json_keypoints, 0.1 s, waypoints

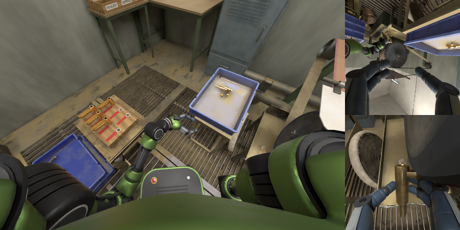R 216 -663 476, 50 -45 -74, -65 -76 2, 20, tips 0 -20 144, 12 18 146, -12 17 146. L 391 -146 693, -5 -93 -35, 100 -5 -3, 52, tips 0 35 146, 12 -34 146, -12 -34 147. Base. Head -4 58. Camera 100 -7 1284, 53 -4 -85, -7 -100 0
{"right": {"points": [155.3, -609.2, 564.0, 228.8, -648.3, 475.3, 202.8, -678.6, 476.2], "thumb": [0.0, -19.6, 144.3], "index": [11.5, 18.4, 146.2], "middle": [-11.5, 16.6, 145.7]}, "left": {"points": [397.5, -33.8, 735.0, 426.6, -147.6, 691.7, 355.2, -144.3, 694.1], "thumb": [0.0, 34.8, 145.5], "index": [11.5, -33.7, 146.3], "middle": [-11.5, -33.9, 146.8]}, "base": [0.0, 0.0, 0.000], "head": [-0.070, 1.012]}

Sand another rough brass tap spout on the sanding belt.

{"right": {"points": [158.1, -609.7, 564.4, 225.6, -655.3, 475.3, 208.6, -675.0, 476.3], "thumb": [0.0, 7.2, 132.7], "index": [11.5, -11.2, 130.5], "middle": [-11.5, -7.5, 133.8]}, "left": {"points": [396.7, -33.1, 734.9, 426.7, -146.7, 691.5, 355.0, -143.9, 693.9], "thumb": [0.0, 35.1, 145.5], "index": [11.5, -33.8, 146.2], "middle": [-11.5, -34.1, 146.8]}, "base": [-0.4, 0.5, -0.001], "head": [-0.086, 1.008]}
